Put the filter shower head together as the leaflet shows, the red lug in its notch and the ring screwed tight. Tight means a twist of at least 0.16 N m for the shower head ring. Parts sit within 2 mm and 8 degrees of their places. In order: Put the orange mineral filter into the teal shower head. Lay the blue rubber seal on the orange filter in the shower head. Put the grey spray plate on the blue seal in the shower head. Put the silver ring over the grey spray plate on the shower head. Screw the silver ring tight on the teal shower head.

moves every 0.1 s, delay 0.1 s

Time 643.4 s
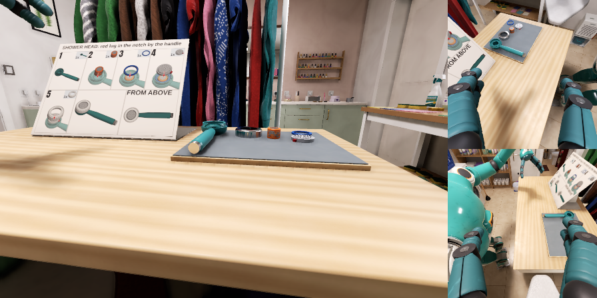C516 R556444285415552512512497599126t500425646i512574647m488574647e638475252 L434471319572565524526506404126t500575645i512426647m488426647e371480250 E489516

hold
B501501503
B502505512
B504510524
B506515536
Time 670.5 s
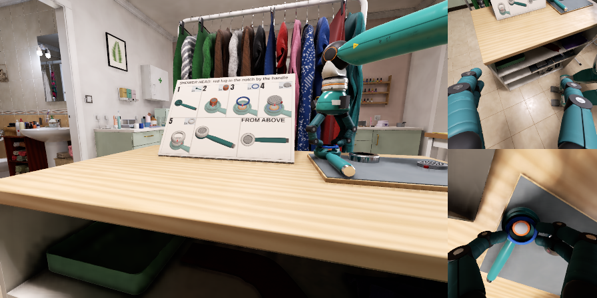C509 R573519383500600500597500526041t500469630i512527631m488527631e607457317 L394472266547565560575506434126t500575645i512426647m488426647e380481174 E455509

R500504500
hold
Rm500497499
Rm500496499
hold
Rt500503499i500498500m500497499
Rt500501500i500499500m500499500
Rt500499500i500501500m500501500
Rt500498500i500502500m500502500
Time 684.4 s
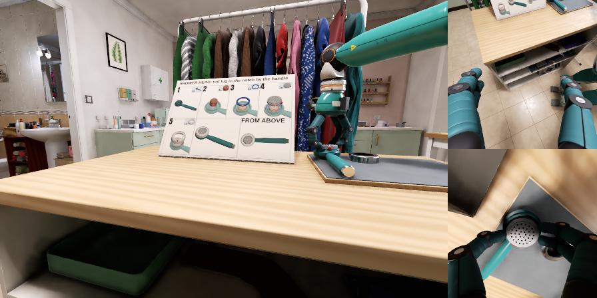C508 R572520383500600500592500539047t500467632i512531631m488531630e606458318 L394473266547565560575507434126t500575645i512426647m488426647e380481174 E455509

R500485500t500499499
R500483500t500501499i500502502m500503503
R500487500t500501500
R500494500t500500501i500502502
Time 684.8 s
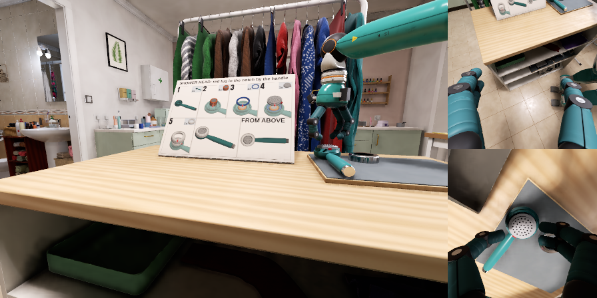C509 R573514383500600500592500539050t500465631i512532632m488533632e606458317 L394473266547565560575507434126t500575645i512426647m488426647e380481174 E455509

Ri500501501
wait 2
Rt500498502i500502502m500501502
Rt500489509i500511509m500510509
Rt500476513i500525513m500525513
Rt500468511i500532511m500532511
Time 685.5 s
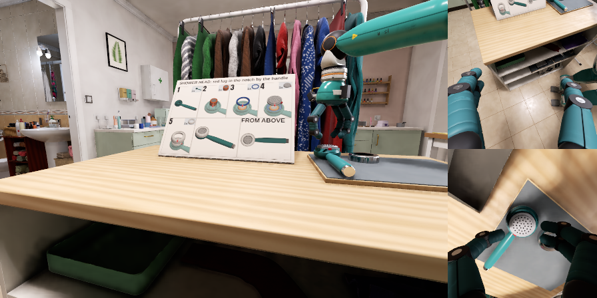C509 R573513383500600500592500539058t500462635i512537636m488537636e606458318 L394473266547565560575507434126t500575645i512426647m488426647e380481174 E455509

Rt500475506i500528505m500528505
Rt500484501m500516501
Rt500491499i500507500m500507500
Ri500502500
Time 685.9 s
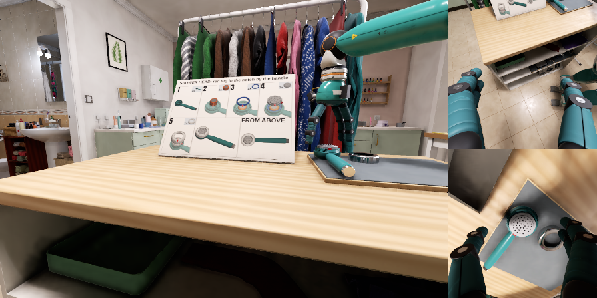C509 R573513383500600500592500539126t500429647i512573647m488572647e606458318 L394473266547565560575507434126t500575645i512426647m488426647e380481174 E455509

Rm500501500
R502500499500498500500t500511500i500491500m500491500
R505500498500495500500t500512500i500488500m500488500
R509500498500492500500t500511500i500489500m500489500
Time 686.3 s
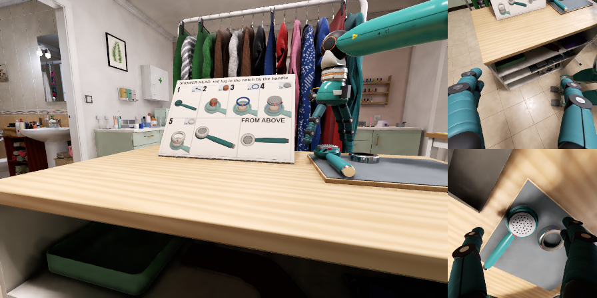C509 R573513383500600500591500541121t500431646i512569647m488569647e607458317 L394473266547565560575507434126t500575645i512426647m488426647e380481174 E455509

R512500497500489500500t500507499i500490499m500490499e507501493
R516500495500486500500t500506499i500490499m500489499e509502491
R519500494500483500500t500506500i500489500m500489500
R521500494500481500500t500506500i500490500m500495500
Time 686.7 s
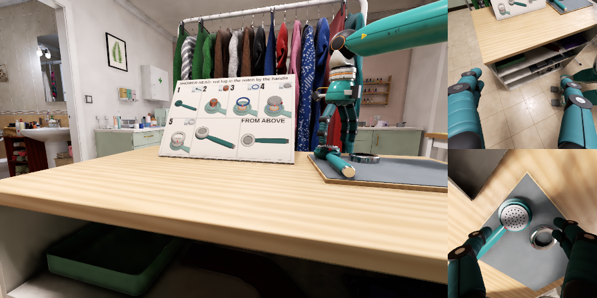C509 R578513381500600500584500555099t500440646i512557647m488557647e610459314 L394473266547565560575507434126t500575645i512426647m488426647e380481174 E455509

R522500494500480500500t500507500i500495500m500494500
R521500494500480500500t500507500i500496500
R520500494500481500500t500498500m500498500
R517501495500484500500t500501500i500494500m500495500
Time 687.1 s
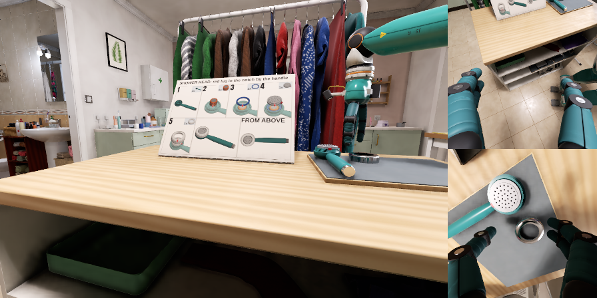C509 R588513379500600500564500577084t500448646i512549647m488549646e614462310 L394473266547565560575507434126t500575645i512426647m488426647e380481174 E455509

R514501496500487500500t500503500i500499500m500499500
R510501497500491499500t500506500
R507503498500495499500i500499500m500498500
R503504499500497500500i500501500m500501500
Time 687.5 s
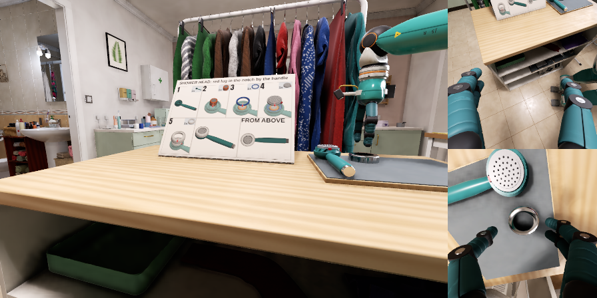C509 R594513377500600500546500589078t500451646i512546647m488547646e617464307 L394473266547565560575507434126t500575645i512426647m488426647e380481174 E455509

hold
R500501500m500501500
hold
hold
hold
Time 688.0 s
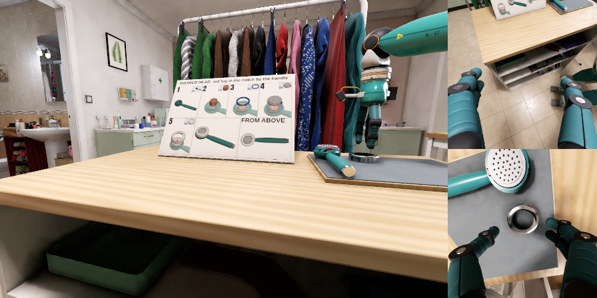C509 R595514376500600500544500590077t500452646i512546647m488547646e617464306 L394473266547565560575507434126t500575645i512426647m488426647e380481174 E455509

R499506501
R499513502
R499516502
R499517501
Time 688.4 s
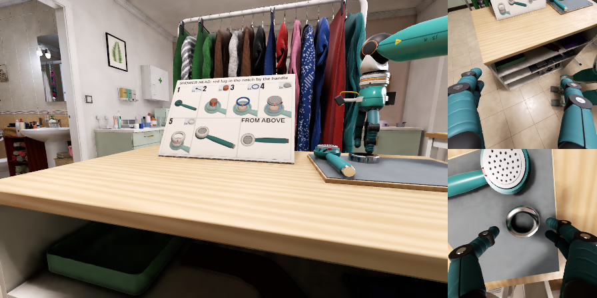C509 R595518377500600500544500590077t500452646i512546647m488547646e617465307 L394473266547565560575507434126t500575645i512426647m488426647e380481174 E455509

R500514500
R500509500
R500505500
hold
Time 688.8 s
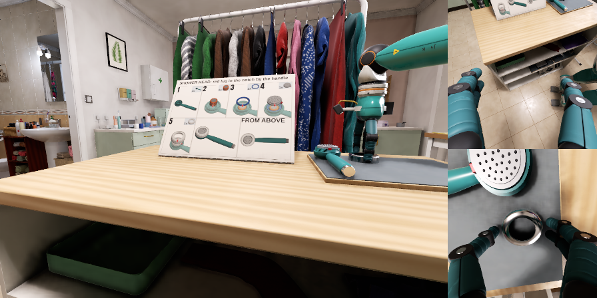C509 R594523377500600500544500590077t500452646i512546647m488547646e617466307 L394473266547565560575507434126t500575645i512426647m488426647e380481174 E455509

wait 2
Rt500504500i500495500m500495500
hold
Rt500504500i500495500m500495500
Rt500503500i500495500m500495500
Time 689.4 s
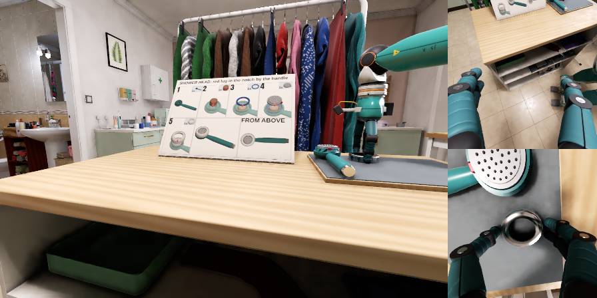C509 R594523377500600500544500590071t500455646i512543647m488543646e617466307 L394473266547565560575507434126t500575645i512426647m488426647e380481174 E455509

Rt500504500i500495500m500495500
Rt500504500i500495500m500495500
Rt500504500i500495500m500495500
Rt500500499i500499500m500499500
Rt500507499i500495500m500496500
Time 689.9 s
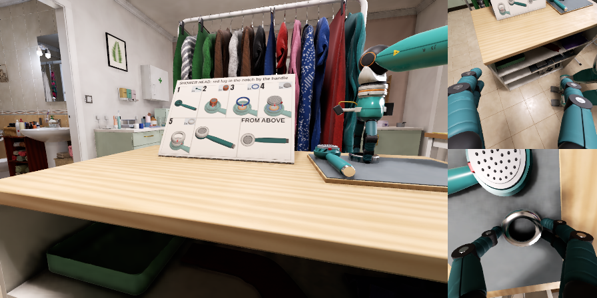C509 R594523377500600500544500590064t500458646i512539647m488538646e617466307 L394473266547565560575507434126t500575645i512426647m488426647e380481174 E455509

Rt500514498i500491499m500491499
Rt500519497i500487498m500487498
Ri500487498
R500495500t500518497i500485498m500486498
R500487500
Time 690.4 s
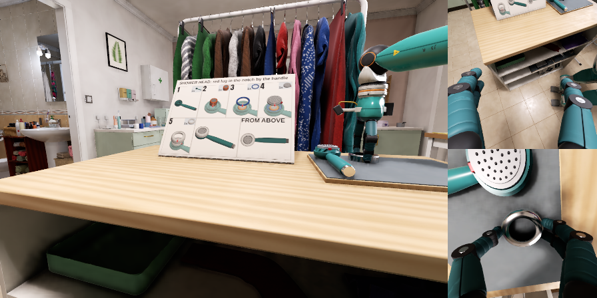C509 R594523377500600500544500590061t500460645i512538647m488538646e617466307 L394473266547565560575507434126t500575645i512426647m488426647e380481174 E455509

R498479501500498500500
R494473502500495500500
R488477503500491499500
R481488505500487499500
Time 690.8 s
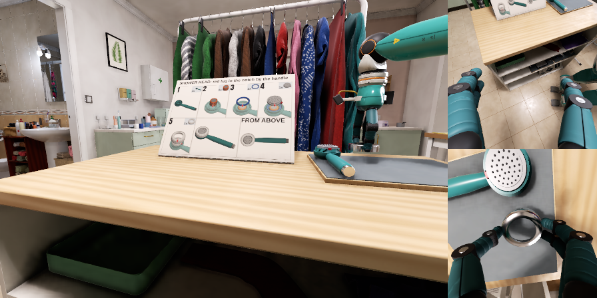C509 R593515378499600500541500591061t500460645i512538647m488538646e616464307 L394473266547565560575507434126t500575645i512426647m488426647e380481174 E455509

R477496506500484500500
R476499506500482500500
R477500506500482500500e489491511
R478500506500483500500
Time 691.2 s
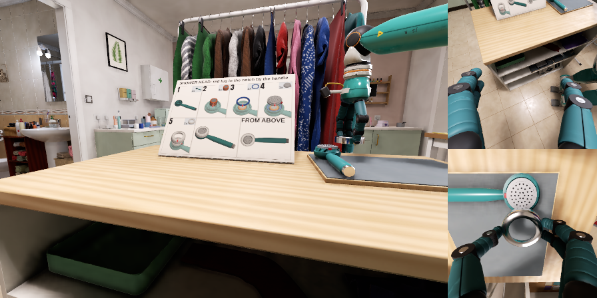C509 R584512380500600500519500598061t500460645i512538647m488538646e612462312 L394473266547565560575506434126t500575645i512426647m488426647e380481174 E455509

R480500505500485500500
R483500505500488501500
R489501504500491500500
R493502502500494500500
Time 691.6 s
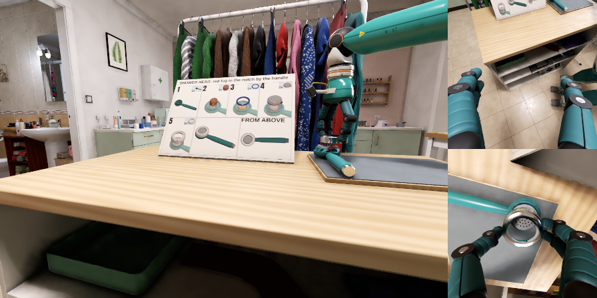C509 R575512383500600500496500600061t500460645i512538647m488538646e608459316 L394472266547565560575507434126t500575645i512426647m488426647e380481174 E455509

R496502501
R498501500500499500500
R499500500
hold
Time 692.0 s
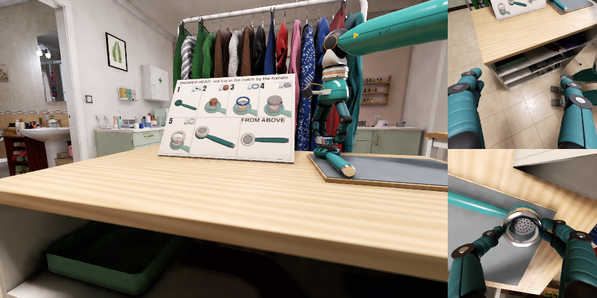C509 R573512383500600500490500599061t500460645i512538647m488538646e607458317 L394472266547565560575507434126t500575645i512426647m488426647e380481174 E455509

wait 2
R500503500
R500506500
R500508500
R500508500
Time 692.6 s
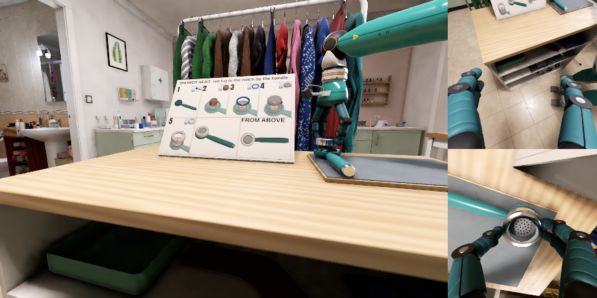C509 R573513383500600500490500599061t500460645i512538647m488538646e607458317 L394472266547565560575507434126t500575645i512426647m488426647e380481174 E455509

R500506500
R500505500
R500503500
hold
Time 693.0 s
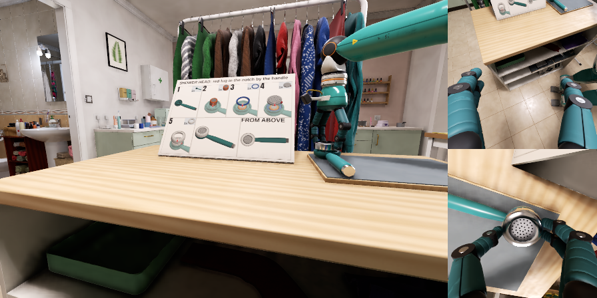C509 R573516383500600500490500600061t500460645i512538647m488537646e607458317 L394472266547565560575507434126t500575645i512426647m488426647e380481174 E455509

hold
R500502500500510500500t500526494i500479495m500480496
R500503500500522500500t500531492i500475494m500475495
R500503500499533500500t500532491i500474494m500475494
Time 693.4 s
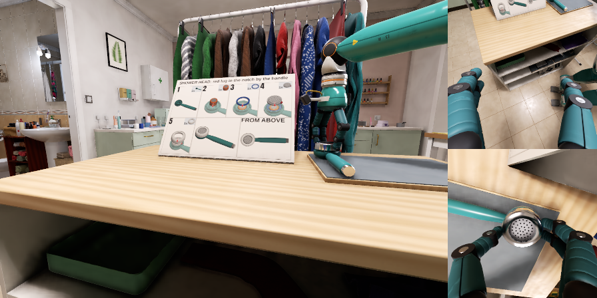C509 R573516383500600500501500600060t500460645i512538646m488537646e607458317 L394472266547565560575507434126t500575645i512426647m488426647e380481174 E455509

R500503499499542500500
R500503499500548501500t500532491e501497499
R500503499500552501500
R500503499499553500500
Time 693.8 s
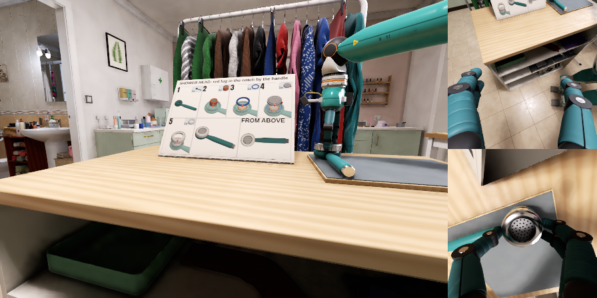C509 R573517383500600501561500579060t500460645i512538646m488537646e607458317 L394473266547565560575507434126t500575645i512426647m488426647e380481174 E455509

R500503499499553500500
R500504499499554501500
R500503499499554501500
R500503500499554501500e499497500
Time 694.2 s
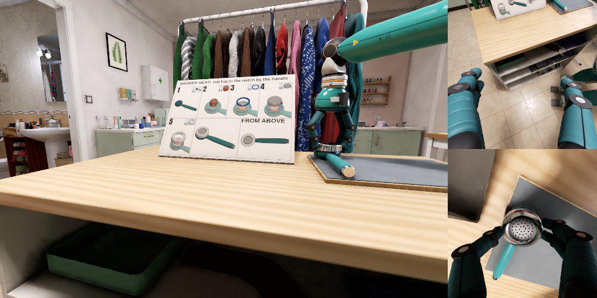C508 R573517383500600500600500500060t500460645i512538646m488537646e607458317 L395473266547565560575506434126t500575645i512426647m488426647e380481174 E455509

R499504500500554501500
R499504499500554501500
R500504500499554501500
R499504500499554501500e498496501
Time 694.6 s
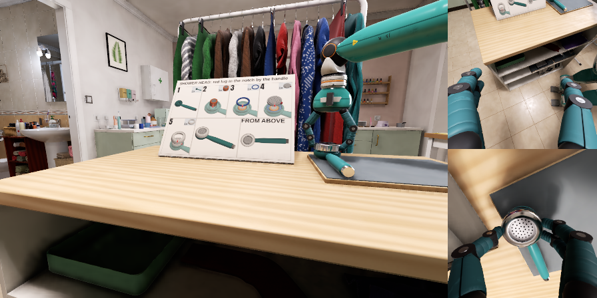C508 R572517383500600501576500435060t500460645i512537646m488537646e607457317 L395473266547565560575507434126t500575645i512426647m488426647e380481174 E455509

R499504500500553501500e499495500
R500504500500554501500
R500504500500554501500
R500504500500554501500
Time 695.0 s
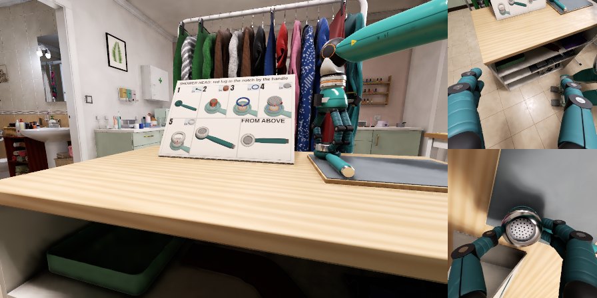C508 R572517383500600500505500400060t500460645i512537646m488536646e606455317 L394473266547565560575507434126t500575645i512426647m488426647e380481174 E455509

R500503500500554500500
R500504500500554500500
R500504500500554500500e500497499
R500503500500553501500e501500499
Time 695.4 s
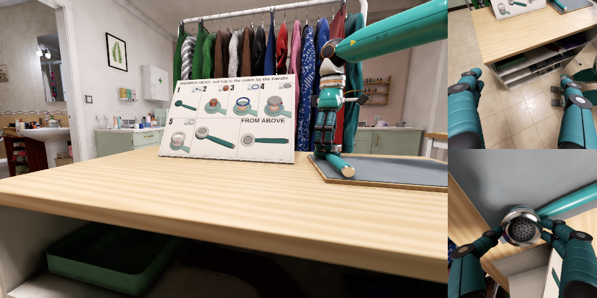C509 R572517383500600500431500428060t500460645i512537646m488536646e606455318 L394473266547565560575507434126t500575645i512426647m488426647e380481174 E455509

R500503500500554500500
R500503500500554500500
R500503500499553500500
R501503499499549501500
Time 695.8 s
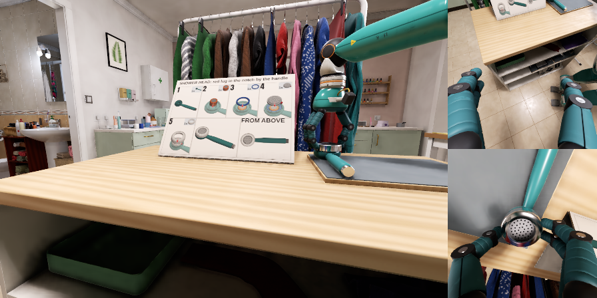C509 R572517384500600500401500510060t500460645i512537646m488536646e606455318 L395473266547565560575507434126t500575645i512426647m488426647e380481174 E455509

R500503499500544500500
R500503499500536500500
R500502499500527500500
R500502499499517500500
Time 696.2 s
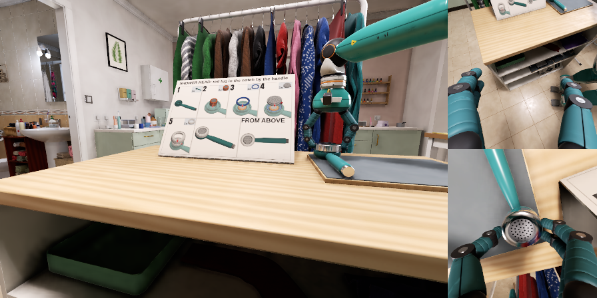C509 R573517384500600500418500557060t500460645i512537646m488536646e606455317 L394473266547565560575507434126t500575645i512426647m488426647e380481174 E455509

R500502499499509500500
R500502499500504500500
hold
hold
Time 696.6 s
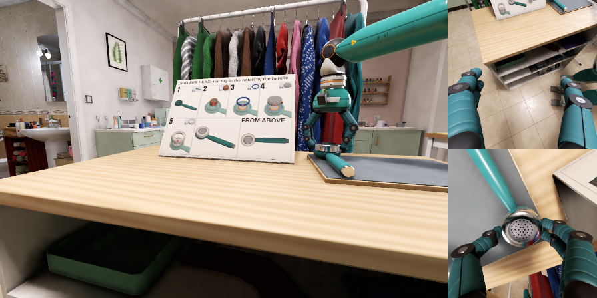C509 R573517384500600500425500567060t500460645i512537646m488536646e606455317 L394473266547565560575507434126t500575645i512426647m488426647e380481174 E455509

R500501500500499500500t500517497i500487498m500488498
R500500499500498500500t500499500i500499500m500499500
R500500499500498500500t500499500i500501500m500501500
R500500500499496500500t500497500i500502500m500502500
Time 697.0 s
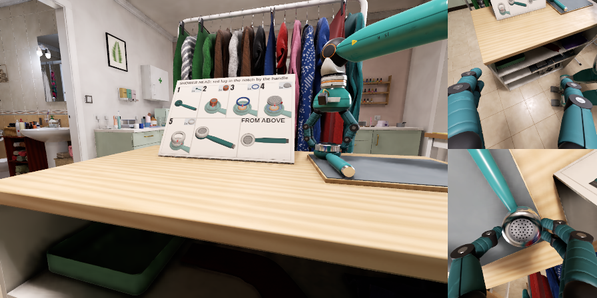C509 R573517383500600500424500565063t500458645i512538646m488537646e606455317 L394473266547565560575507434126t500575645i512426647m488426647e380481174 E455509

R500499500500488500500t500497500i500503500m500503500
R500498499500478500500t500496500i500505500m500506500
R500498499500467500500t500498500
R500499501500457500500e499498500
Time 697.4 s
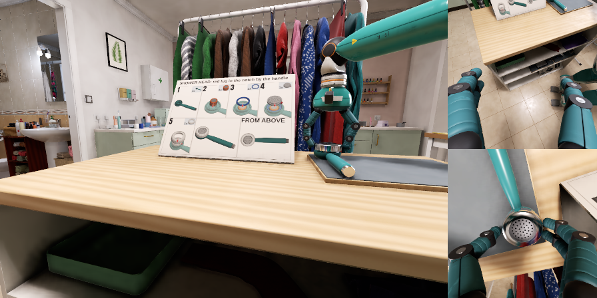C509 R573516383500600500407500537071t500454645i512543646m488543646e606456317 L394473266547565560575507434126t500575645i512426647m488426647e380481174 E455509

R500500501500450499500t500501500
R499500500501447499500
R499500500501445500500
R500500500500444500500
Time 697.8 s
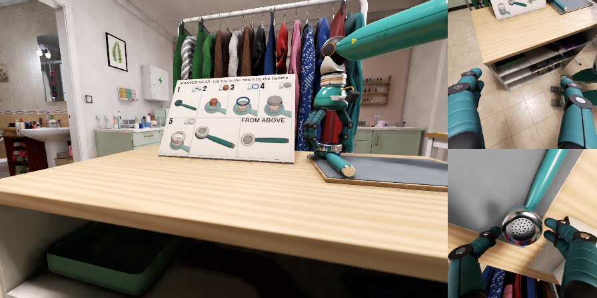C509 R572516383500600500408500460072t500455645i512544646m488544646e606456317 L394473266547565560575507434126t500575645i512426647m488426647e380481174 E455509

R500500500500444499500m500500501
R499500500500445499500e500499499
R499501499500445500500
R499500499500445500500
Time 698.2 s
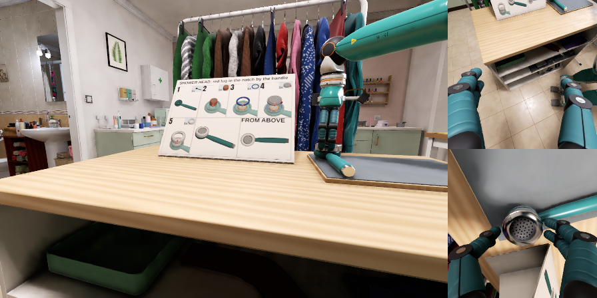C509 R572516383500600500470500405072t500455645i512544646m488544647e606457317 L394473266547565560575507434126t500575645i512426647m488426647e380481174 E455509

R500500499500445500500
R500500499500445499500
R500500500501445499500e501500499
R500500500501444500500
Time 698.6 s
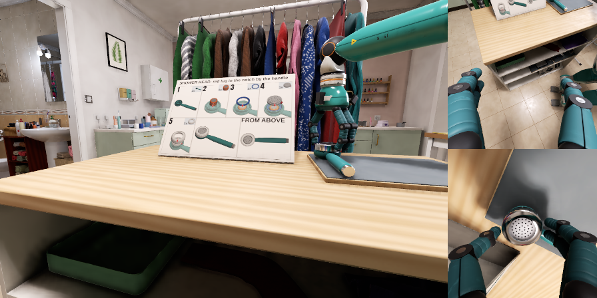C509 R572516383500600500542500409072t500455645i512544646m488544647e606458317 L394473266547565560575507434126t500575645i512426647m488426647e380481174 E455509

R501500499500444500500
R501500499500445500500
R501500500500445499500
R501500500500445499500e499499501
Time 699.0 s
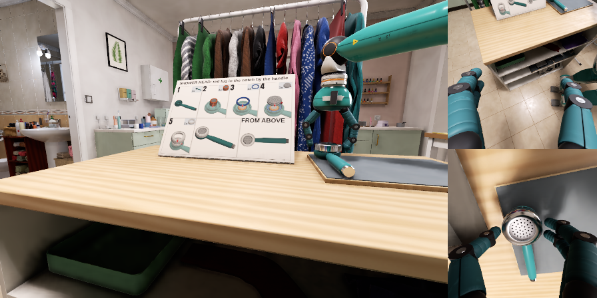C509 R572516383500600500596500471072t500455645i512544646m488544647e607459317 L394473266547565560575507434126t500575645i512426647m488426647e380481174 E455509

R501500500500449500500
R501500500500455500500
R501500500500464500500
R500500500500473500500
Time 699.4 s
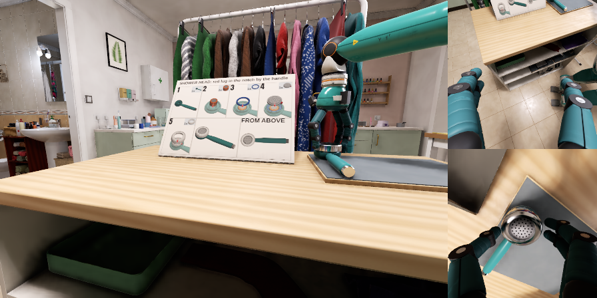C509 R573516383500600500590500543072t500455645i512544646m488544647e607459317 L394473266547565560575507434126t500575645i512426647m488426647e380481174 E455509

R500500501500483500500
R500500501500491500500
R500500500500496500500
hold
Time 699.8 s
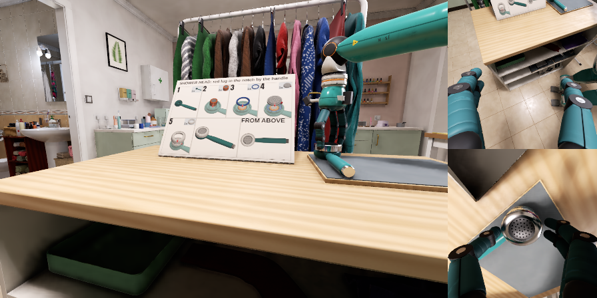C509 R573516383500600500578500563072t500455645i512544646m488544647e607460317 L394473266547565560575507434126t500575645i512426647m488426647e380481174 E455509

hold
R500500500500502500500t500505501i500495501m500496500
R500500499500503500500
R500500499500504500500t500505500i500495500m500495499
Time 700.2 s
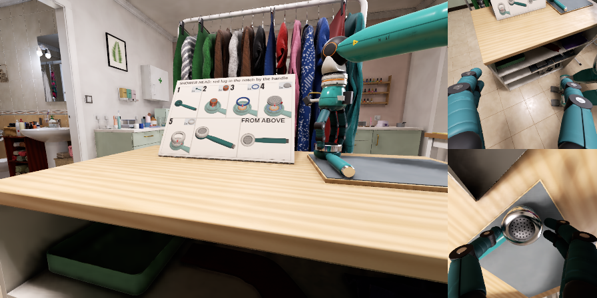C509 R573516383500600500579500562068t500457645i512542647m488543647e607460317 L394473266547565560575507434126t500575645i512426647m488426647e380481174 E455509

R500500500500505500500t500499500i500495500m500495500
R500501500500512500500t500499500i500500499m500495500
R500501500500522500500m500495500
R500501500500534500500t500501500i500499500m500499500e500496499
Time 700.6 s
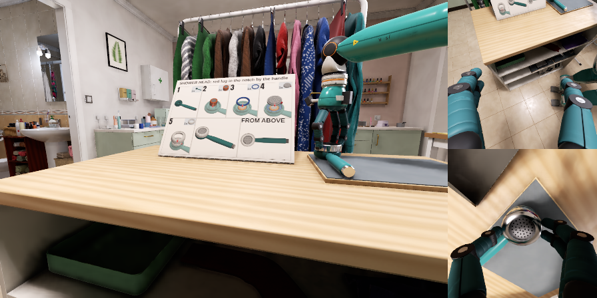C509 R573516383500600500587500549065t500457646i512540646m488538647e607460317 L394473266547565560575507434126t500575645i512426647m488426647e380481174 E455509

R499501499500543500500t500513498i500490499m500492499
R498501499500550501500t500526495i500481498m500483497
R499502500500554501500t500533491i500476495m500476494
R500502500500555500500i500476495
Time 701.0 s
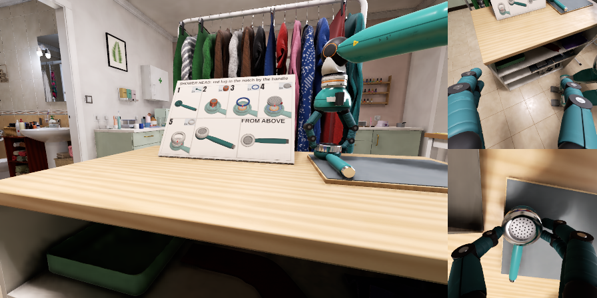C509 R574518382500600500596500472060t500460645i512538646m488537646e609460316 L396474266547565560575507434126t500575645i512426647m488426647e381483175 E455509

R500503500500555500500t500532491i500474494m500474494e499496500
R500503500499555501500
R500502500499555501500
R500502500500556500500
